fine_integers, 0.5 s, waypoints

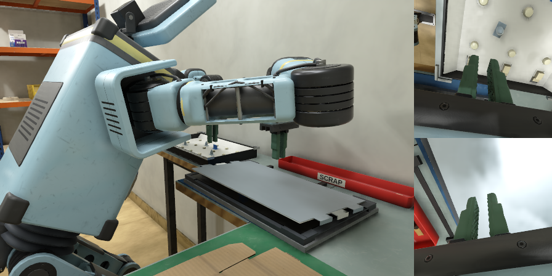R 428 -314 106, 0 0 -100, -100 6 0, 14. L 465 27 88, 0 0 -100, 100 -7 0, 14. Base. Camera -221 -806 332, 61 77 -22, 78 -62 -2
42828,-31387,10600,21470,-22904,-14,1400,46500,2730,8803,22972,21414,-6,1400,0,0,0

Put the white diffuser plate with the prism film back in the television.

36882,-50861,10027,21481,-22847,-6,1400,40766,-6327,9887,22868,21533,6,1400,16,0,0
